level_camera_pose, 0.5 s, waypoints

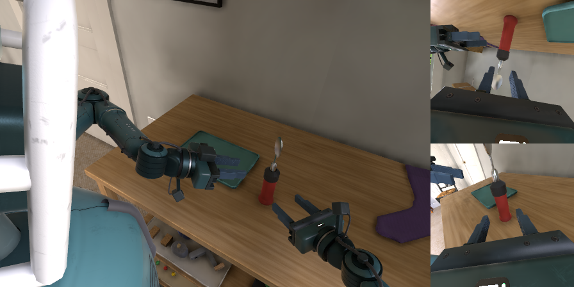R 195 515 388, -39 25 89, 92 -2 40, 58. L 65 438 437, 91 33 25, -27 1 96, 34. Base. Camera 593, 2 64 77, 100 -2 0
R549629347461525589592498540058 L516610359591533525473501596034 B500500500

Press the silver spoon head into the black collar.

done
